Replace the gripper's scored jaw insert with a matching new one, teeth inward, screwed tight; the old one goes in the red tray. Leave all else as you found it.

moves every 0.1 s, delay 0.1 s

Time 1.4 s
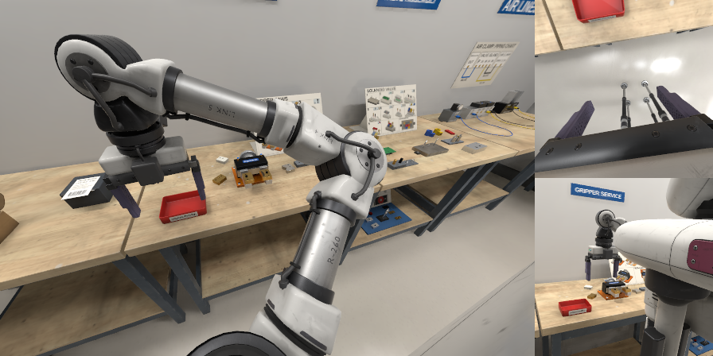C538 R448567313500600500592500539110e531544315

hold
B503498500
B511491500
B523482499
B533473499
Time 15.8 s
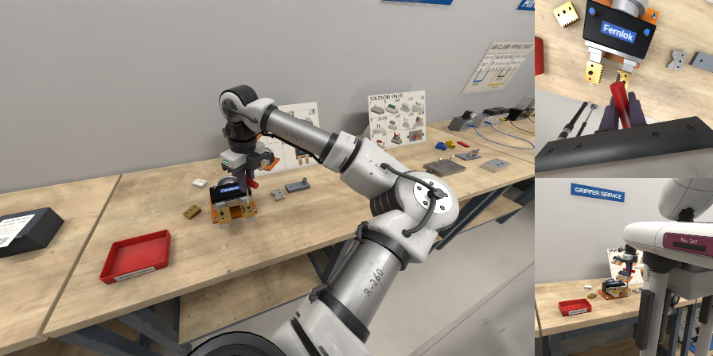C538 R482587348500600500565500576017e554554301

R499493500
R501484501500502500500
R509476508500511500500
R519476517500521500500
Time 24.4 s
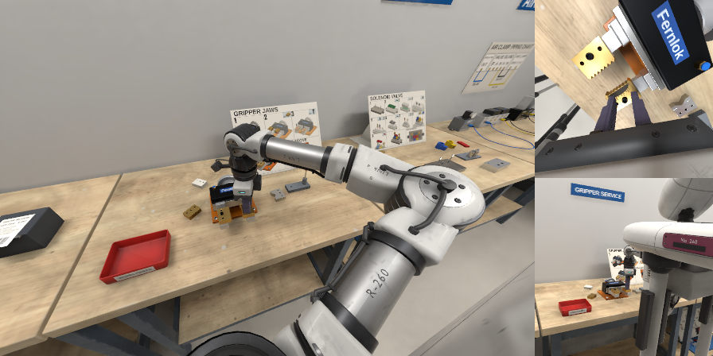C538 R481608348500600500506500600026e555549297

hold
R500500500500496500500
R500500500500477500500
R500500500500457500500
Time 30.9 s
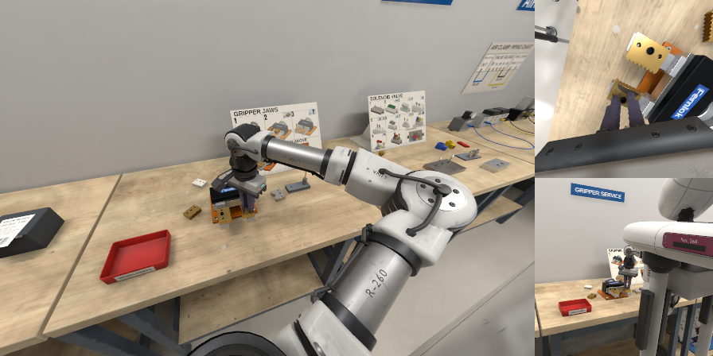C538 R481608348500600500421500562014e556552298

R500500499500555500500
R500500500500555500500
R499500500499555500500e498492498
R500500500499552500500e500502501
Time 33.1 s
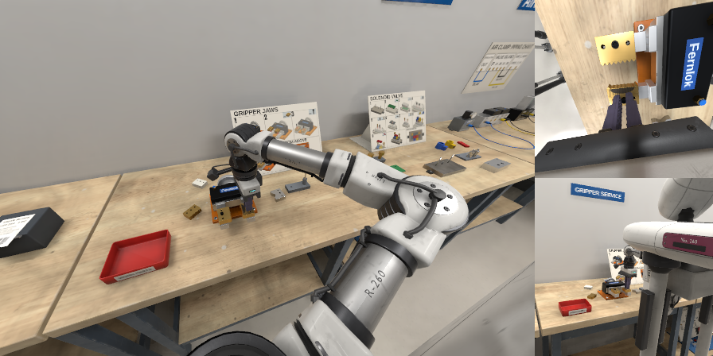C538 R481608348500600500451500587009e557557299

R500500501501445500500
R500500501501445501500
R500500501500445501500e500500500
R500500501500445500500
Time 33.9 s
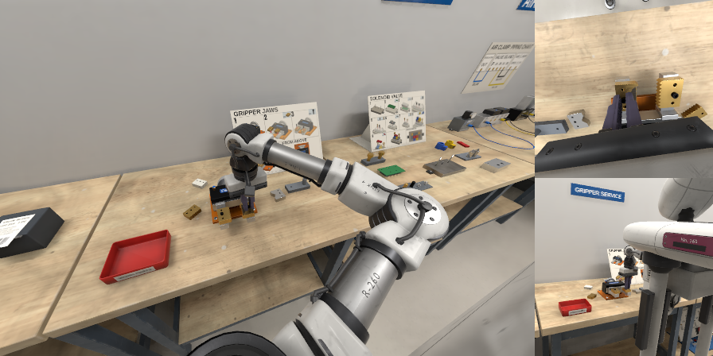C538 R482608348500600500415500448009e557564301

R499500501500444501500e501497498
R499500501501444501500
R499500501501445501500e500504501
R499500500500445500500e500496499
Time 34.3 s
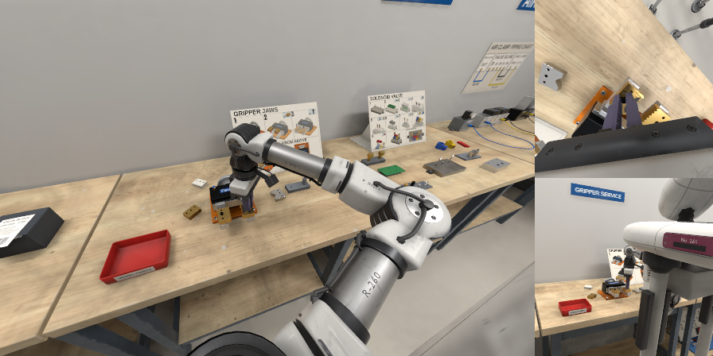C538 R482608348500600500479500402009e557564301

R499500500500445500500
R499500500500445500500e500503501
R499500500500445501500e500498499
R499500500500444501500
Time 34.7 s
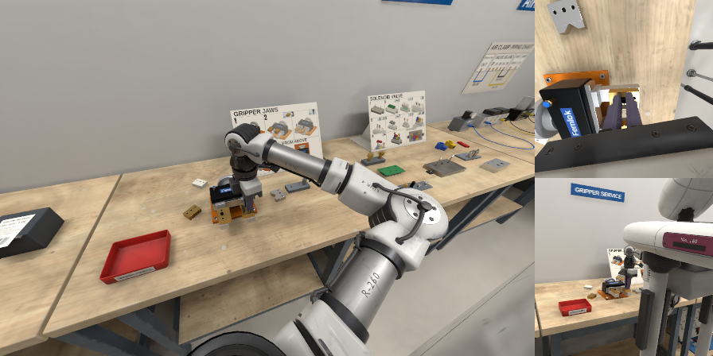C538 R482608348500600500555500417009e557564302

R499500499500444500500e500503501
R499500499500445500500e500494498
R499500499500445500500
R499500499500445500500
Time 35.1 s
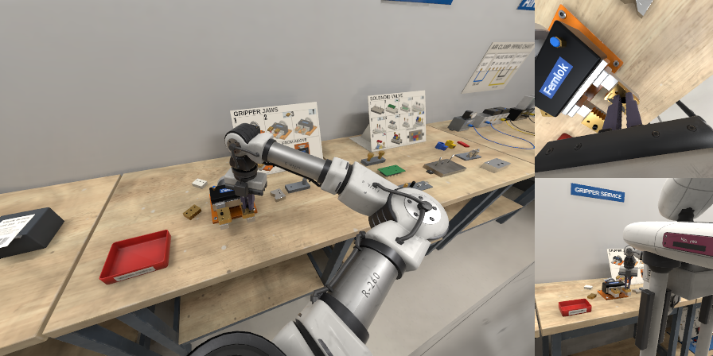C538 R482608348500600500598500482009e557563301

R500500499500444500500
R500500499500444500500
R500500499500448500500e498510504
R500500499500467500500
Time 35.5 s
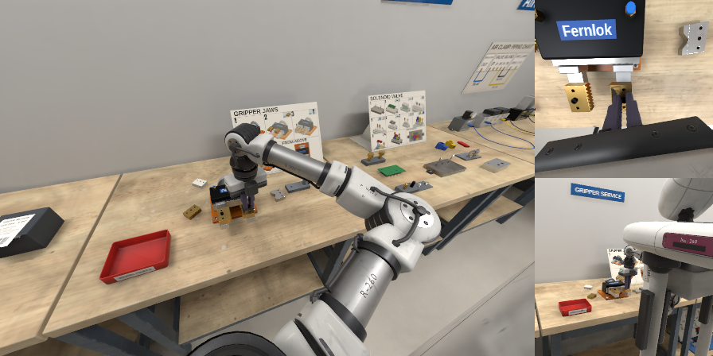C538 R481608348500600500581500559009e557569303

hold
hold
hold
R500500500499500500505
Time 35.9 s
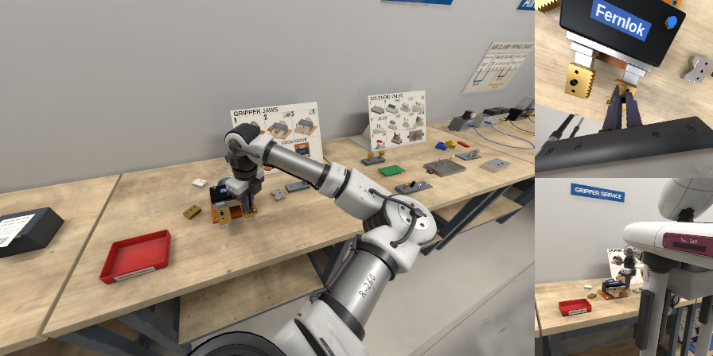C538 R481608348500600501560500580009e557570303

hold
hold
hold
hold
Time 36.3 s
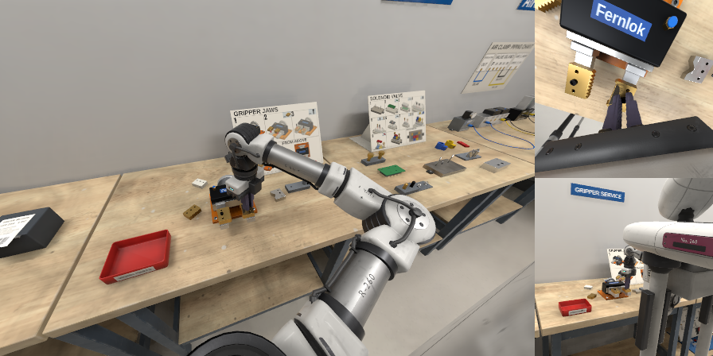C538 R481608348500600500560500580013e557570303

hold
R501500500500513500500
R500500500500534500500
R500500499500549500500e501475492
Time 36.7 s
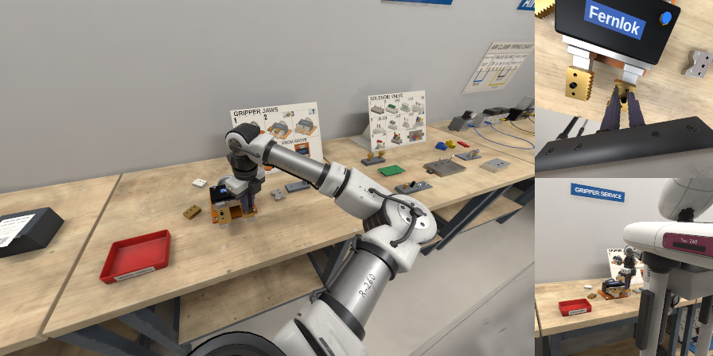C538 R482608348500600500570500571014e557570303

R499500499500554500500e500465489
R500500500500555500500
R500500500500555500500
R500500500499555500500e499490497
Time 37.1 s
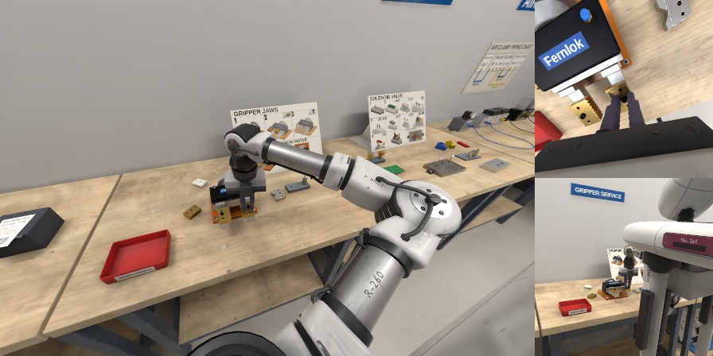C538 R481608348500600500600500501014e557559300

R500500500499556500500
R500500500500556500500
R500500500500555500500
R500500500500555500500e500492496
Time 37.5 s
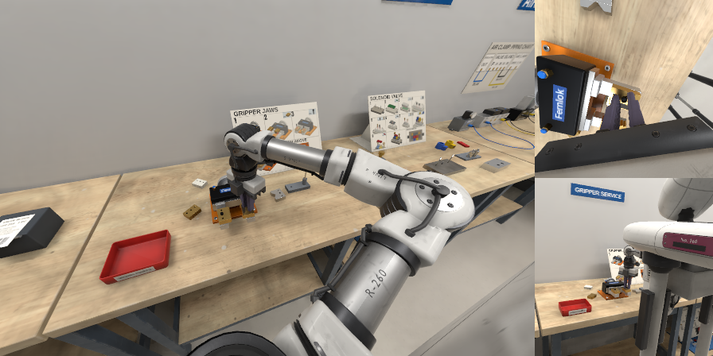C538 R481608348500600500570500428014e556553298

R500500500500555500500e502505501
R500500500500555500500e501504501
R500500500500555500500e500500500
R500500500500555500500e501502500
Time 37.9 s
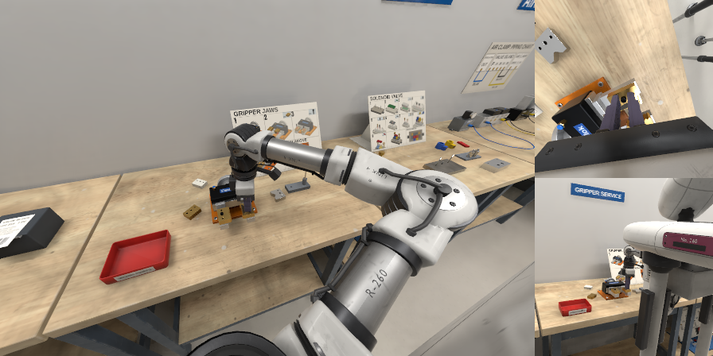C538 R481608348500600500498500400014e556552298

R500500500500555500500
R500500500500556500500e500501500
R500500500500556500500e500500500
R500500500500555500500e501504501
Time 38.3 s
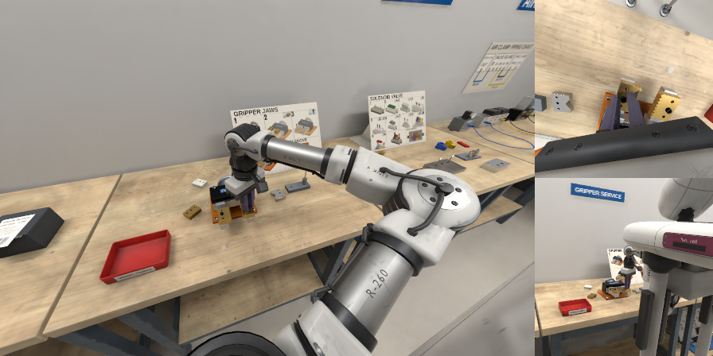C538 R481608348500600500426500433014e556551297

R500500500500555500500e500500500
R500500500500555500500e500500500
R500500500500555500500e500502501
R500500500499555500500
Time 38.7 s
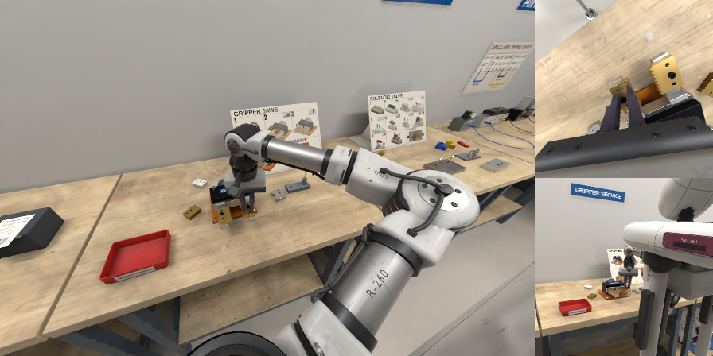C538 R481608348500600500400500506014e556552297

R500500500499555500500e500502501
R500500500500556500500e500500500
R500501500500556500500e501504501
R501500500500555500500e499499500
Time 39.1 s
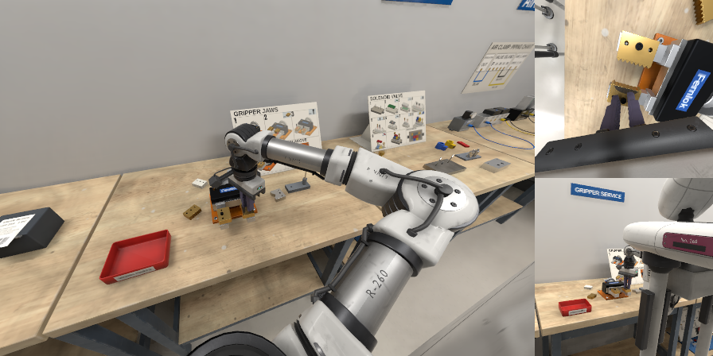C538 R481608348500600500435500576014e556552297

R500500500499555500500
R500500500499555500500
R499500500500555500500e495481494
R500500500500544500500
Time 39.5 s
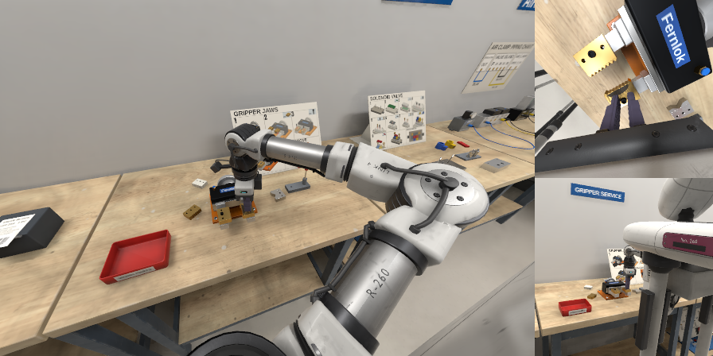C538 R482608348500600500509500600014e555548296

R500500500500522500500
R500500500500506500500
hold
hold
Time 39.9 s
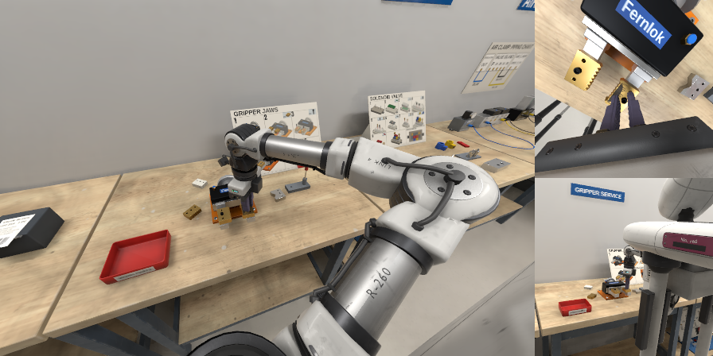C538 R481608348500600500538500592014e554544295

R500500500500500500494
hold
hold
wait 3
R500500499500487500497
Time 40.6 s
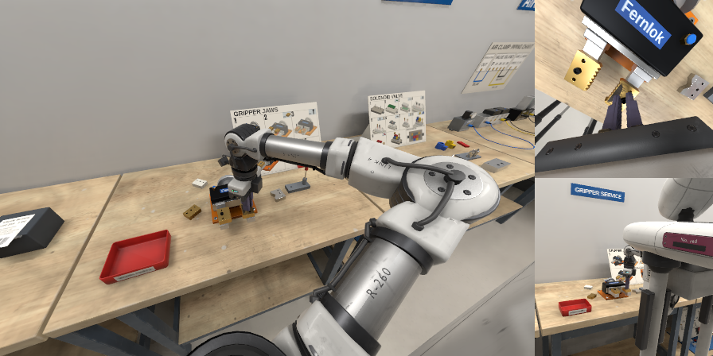C538 R481608348500600500539500592009e554544295

R500500499500466500500
R500500499500451500500
R500500500500445500500
R500500500500444500500
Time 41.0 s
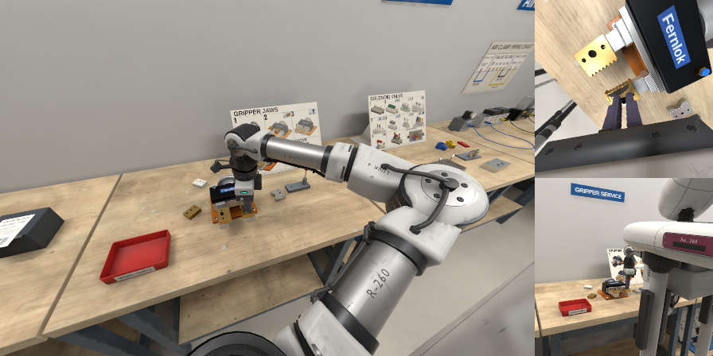C538 R481608348500600500498500600009e555548296

R500500500500445500500e504522507
R500500500500445500500
R500500501500445500500
R500500501501445500500
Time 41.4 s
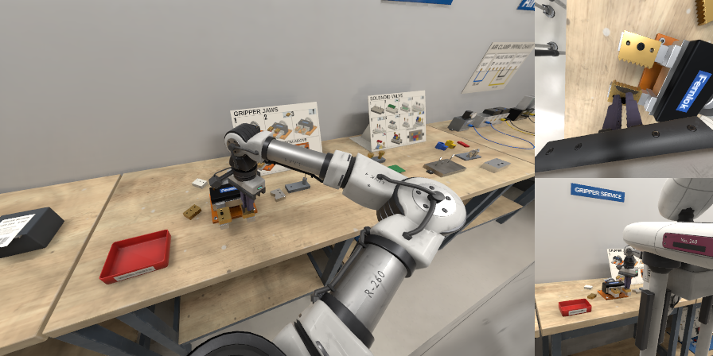C538 R481608348500600500420500560009e557557299

R500500501501445501500
R500499501500445500500
R500500501500445500500e500502501
R499500501501445500500
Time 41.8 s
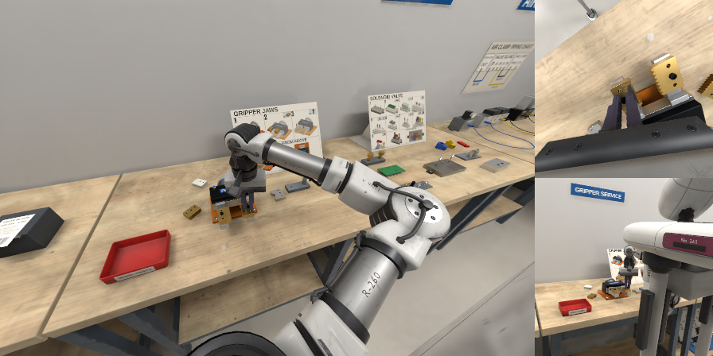C538 R482608348500600500400500495009e557563301

R499500501501445501500e500504501
R499500501500444501500e500497499
R499500501500444500500
R499500501501445500500e500504501
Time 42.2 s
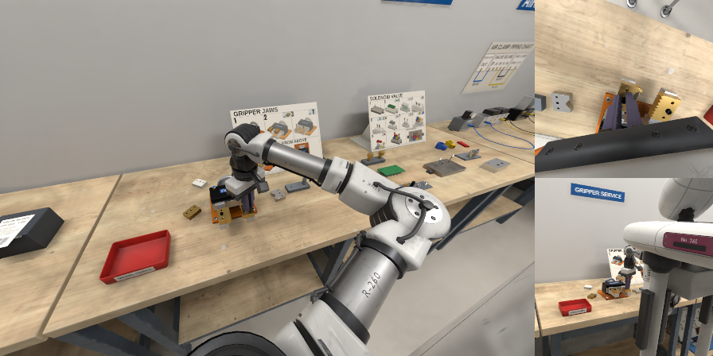C538 R482608348500600500434500425009e557563301

R499500501500445501500e501497498
R499500500500445501500
R499500500500445500500e501505501
R498500500500444500500e500496499
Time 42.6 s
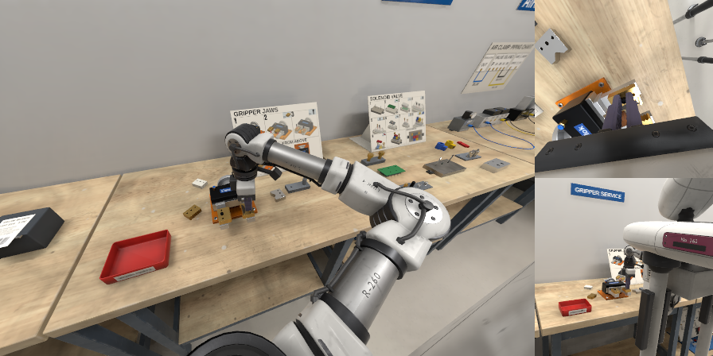C538 R482608348500600500518500402009e557564301

R498500500500444500500
R499500500500445501500e500504501
R499500499500445501500e499496499
R499500499500445500500
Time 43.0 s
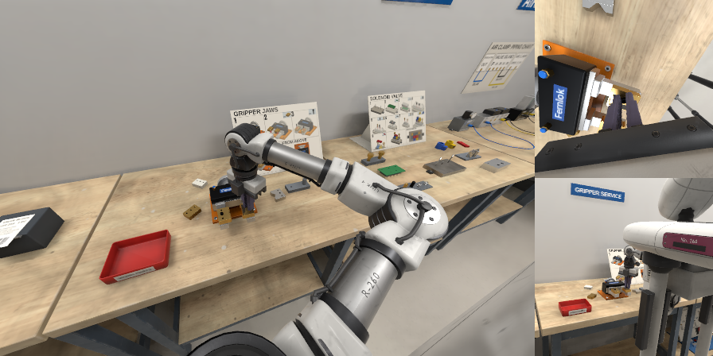C538 R482608348500600500584500445009e557564302

R499500499500445500500e500506502
R499500499500445500500e500498499
R499500499500444500500e500497499
R500500499500444500500
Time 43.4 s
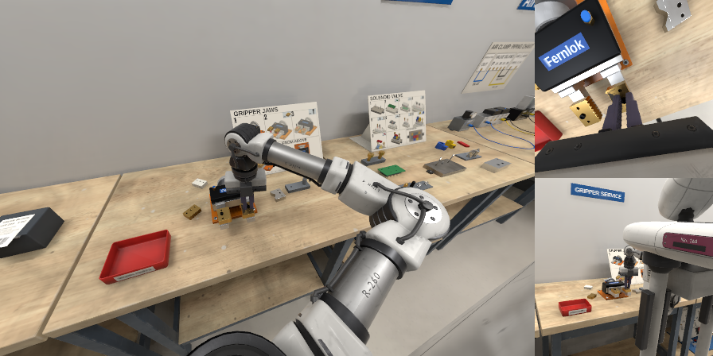C538 R481608348500600501598500522009e557564301

R500500499499445500500
R500500499500457500500
R500500499500478500500
hold
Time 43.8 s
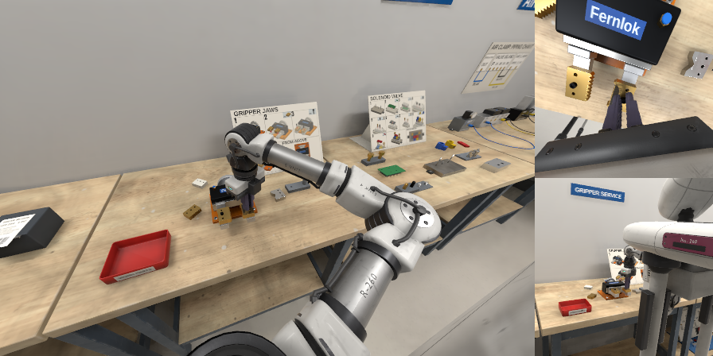C538 R481608348500600501562500578009e557568303

hold
R500500500500500500504
hold
hold
hold
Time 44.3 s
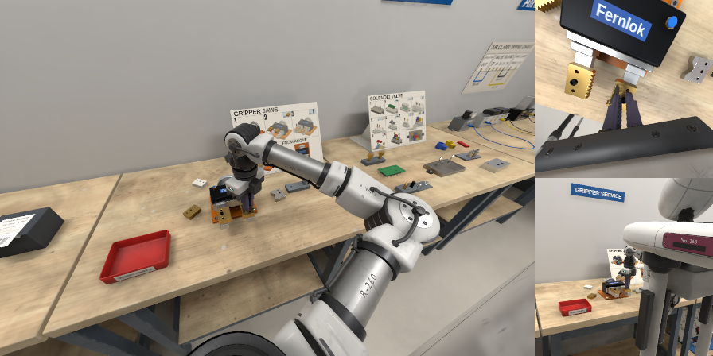C538 R481608348500600500560500580010e557568303

R500500500499504500500
R500500500499523500500
R500500500500543500500
R500500499500553500500
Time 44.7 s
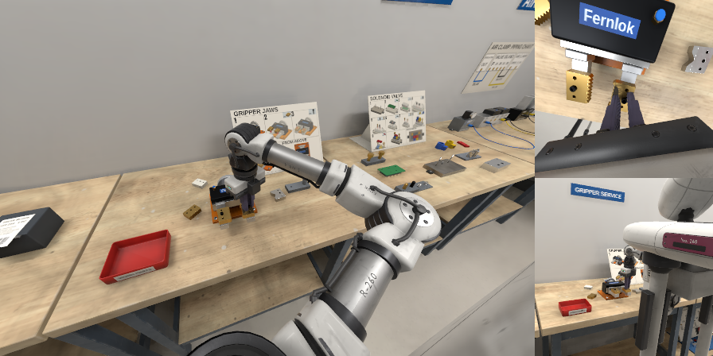C538 R481608348500600500576500565013e557567303

R500500499500555500500
R500500500500555500500
R500500500500555500500e499481494
R500500500500556500500
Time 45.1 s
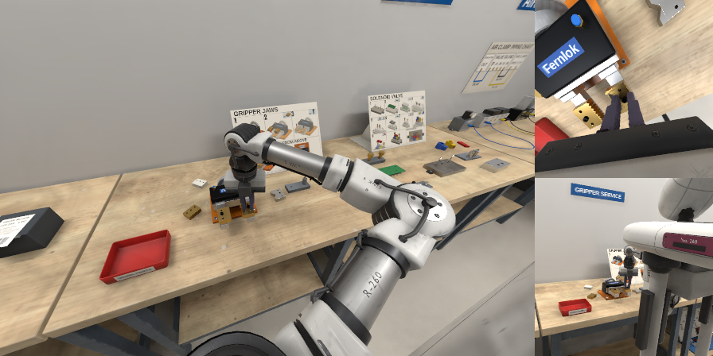C538 R481608348500600500600500491013e557561301

R500499500500556500500
R500500500500555501500
R500500500500555501500
R500500500499555500500e500495498
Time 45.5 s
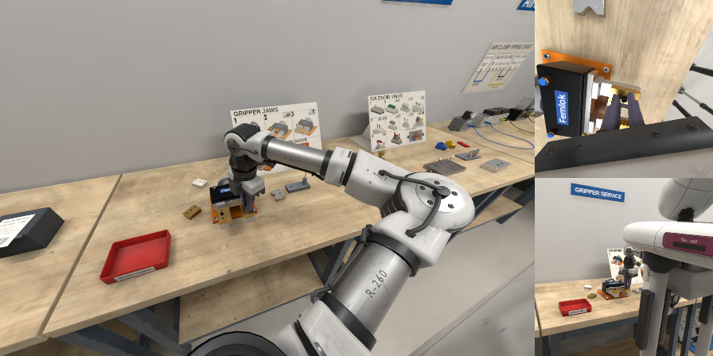C538 R481608348500600500563500422013e556553298

R500500500499555500500
R500500500500555500500e501504501
R500499500500555500500
R500500500500555500500e501504501
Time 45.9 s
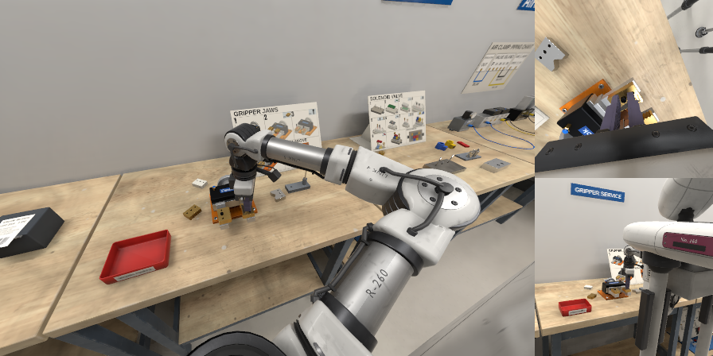C538 R481608348500600500488500401013e556551297

R501500500500556500500e500501500
R500500500500556500500e500500500
R500500500500555500500e500502501
R499500500500555500500
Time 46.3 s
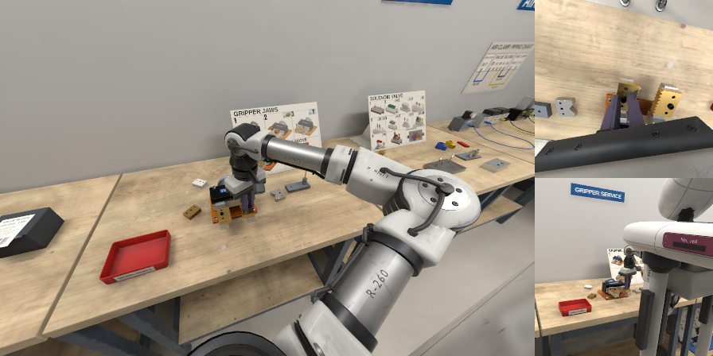C538 R481608348500600500420500440013e556551297

R500500500500555500500e500502501
R501500500500555500500e500500500
R500501500500555500500e500502501
R500500500499556500500e500500500
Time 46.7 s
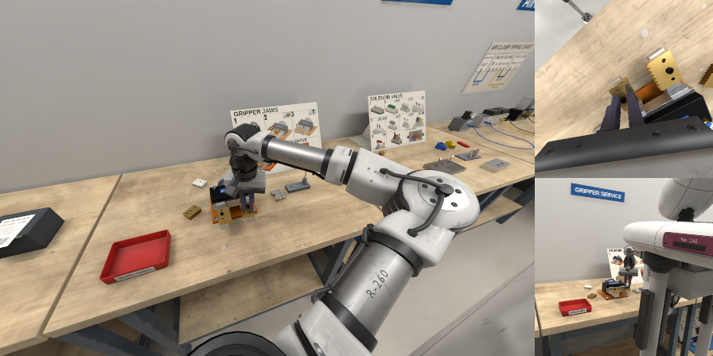C538 R482608348500600500401500516013e556552297

R499500500499556500500e499498500
R500500500500555500500e500501500
R500500500500555500500e500498499
R500500500500555500500e501503501
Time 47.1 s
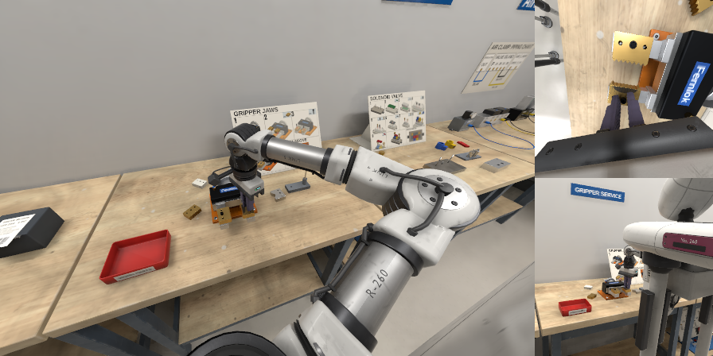C538 R481608348500600500443500582013e556551297

R500499500500555500500e500499500
R500500500499555500500
R501500500499552500500
R500500500500533500500
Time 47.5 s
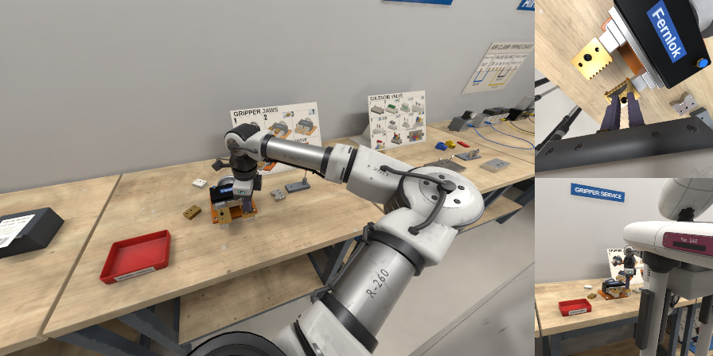C538 R481608348500600500519500598013e556550297

R500500500500513500500
hold
hold
R500500500500499500495
hold
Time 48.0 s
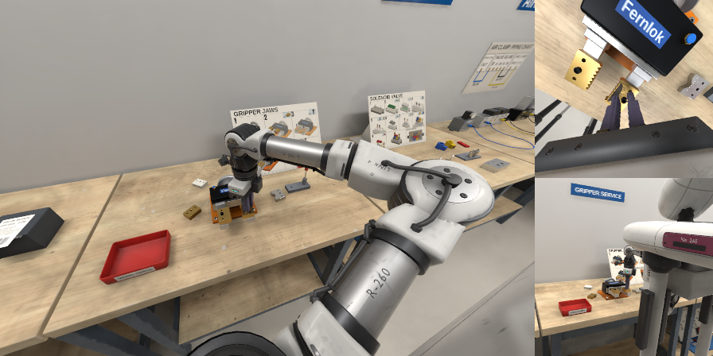C538 R482608348500600500538500592013e555546296

hold
hold
hold
hold
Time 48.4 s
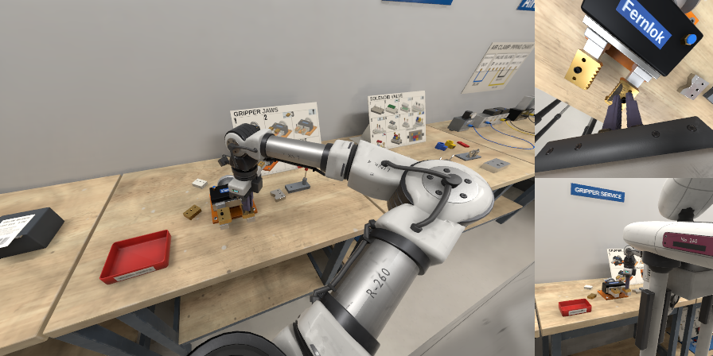C538 R482608348500600500538500593009e555546296

R500500500500497500497
R500500500500478500500
R500500500500457500500e505519506
R500500500500447500500
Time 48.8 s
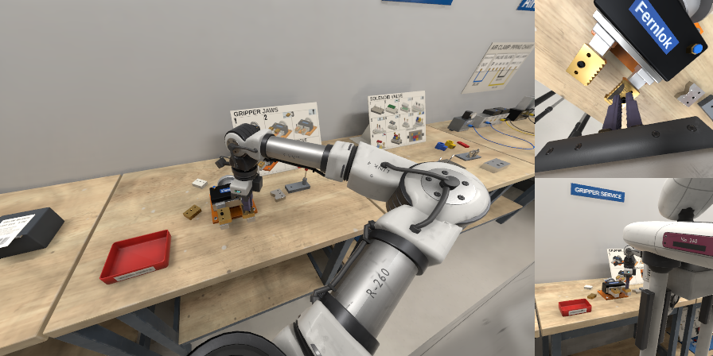C538 R482608348500600500518500598009e555547296

R500500500501445500500
R500500500501445500500
R500500500500445500500
R500500500500445500500
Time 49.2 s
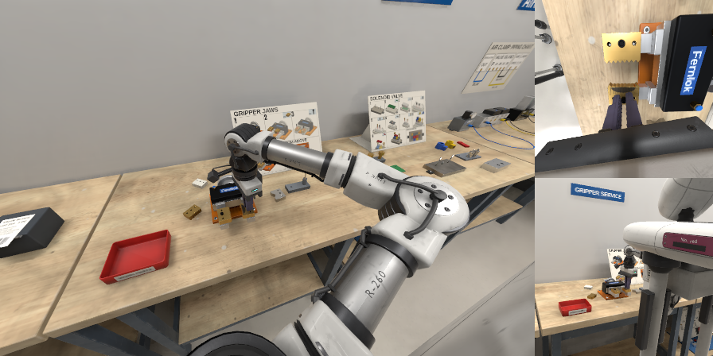C538 R482608348500600500450500587009e557556299

R500500500500445500500
R500500500500444500500e501520506
R500500500500444500500e500509503
R500500500500445501500e500501500
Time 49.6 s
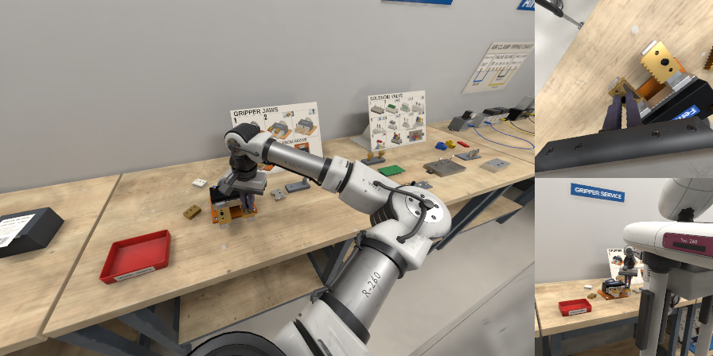C538 R482608348500600500403500525009e557563301

R500500500500445501500
R499500500500445500500e500499500
R499500500501445500500e500494498
R499500500501445500500
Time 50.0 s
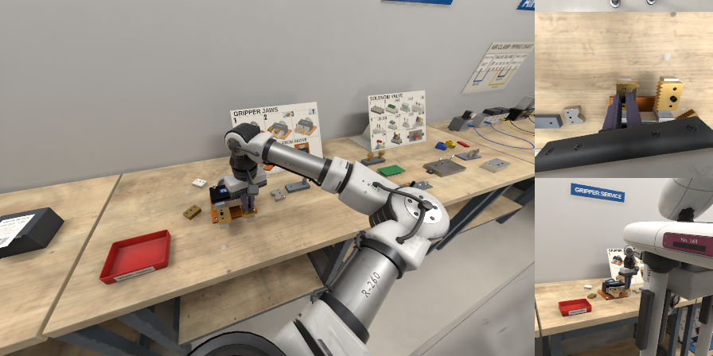C538 R481608348500600500421500439009e557564301

R499500500500445500500e501499499
R499500500500444500500e500497499
R499500500500444500500
R499500500500445500500e500500500
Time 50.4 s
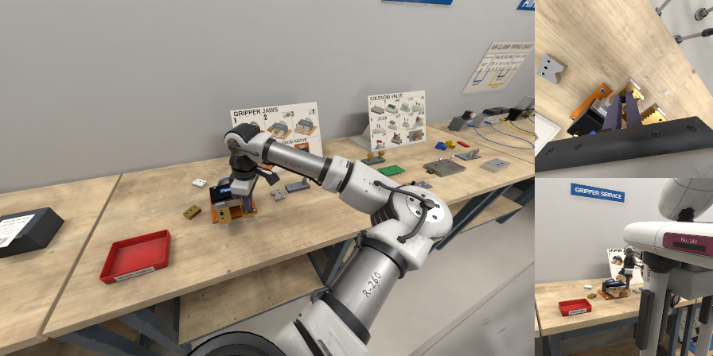C538 R482608348500600501489501401009e557562301

R499500500500445500500e501499499
R500500500500445500500
R499500500499445500500e500499500
R499500500500445500500e500496499
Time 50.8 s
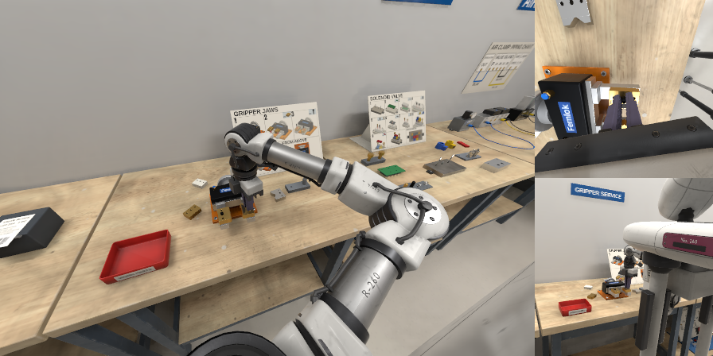C538 R482608348500600500563500423009e557564301

R499500500500444500500
R500500500500444500500e501500499
R500500500500445500500e500497499
R500500500500445500500
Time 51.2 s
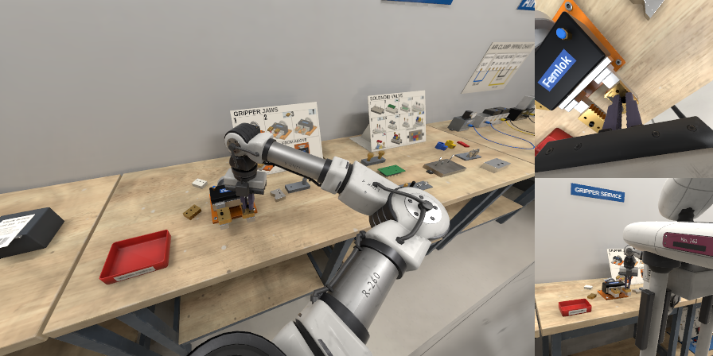C538 R481608348500600500600500492009e557564301

R499499500500445500500
R499499500500445500500
R500499500500448500500
R500500500500467500500
